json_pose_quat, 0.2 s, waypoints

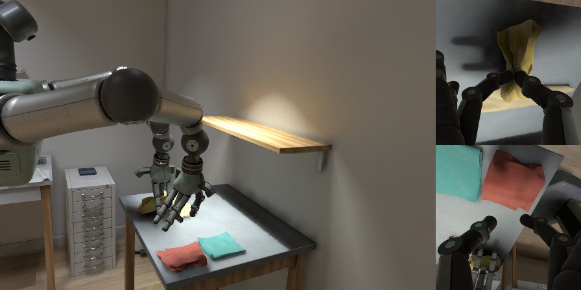R 523 -230 147, -1 14 -99, -90 -43 -5, 31, tips 0 -25 145, 23 103 129, 0 23 146, -23 98 133. L 510 70 85, -1 21 -98, -8 98 21, 0, tips 0 17 144, 23 -86 142, 0 -1 145, -23 -78 145. Base. Camera 227 -1034 560, 42 88 -22, 91 -41 7
{"right": {"position": [0.523, -0.230, 0.147], "rotation": [0.056, -0.843, 0.533, 0.039], "gripper": 0.031, "thumb": [0.000, -0.025, 0.145], "index": [0.023, 0.103, 0.129], "middle": [0.000, 0.023, 0.146], "ring": [-0.023, 0.098, 0.133]}, "left": {"position": [0.510, 0.070, 0.085], "rotation": [0.003, 0.040, -0.994, -0.104], "gripper": 0.000, "thumb": [0.000, 0.017, 0.144], "index": [0.023, -0.086, 0.142], "middle": [0.000, -0.001, 0.145], "ring": [-0.023, -0.078, 0.145]}, "base": [0.000, 0.000, 0.000]}

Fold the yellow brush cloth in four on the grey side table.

{"right": {"position": [0.523, -0.230, 0.148], "gripper": 0.030, "middle": [0.000, 0.024, 0.147], "ring": [-0.023, 0.102, 0.129]}, "left": {"position": [0.510, 0.059, 0.076], "rotation": [0.002, 0.039, -0.994, -0.104], "thumb": [0.000, -0.008, 0.132], "index": [0.023, -0.087, 0.141], "middle": [0.000, 0.032, 0.120]}}
